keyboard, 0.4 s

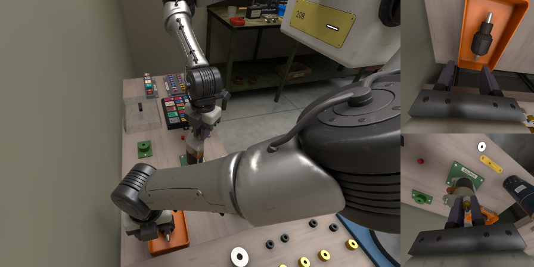R 15 417 443, 0 100 0, 83 0 -56, 16. L -100 489 183, 0 100 0, 97 0 23, 50. Base. Camera 591, 2 69 73, 100 -3 0

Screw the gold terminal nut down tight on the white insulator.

R> f1 e11 x16
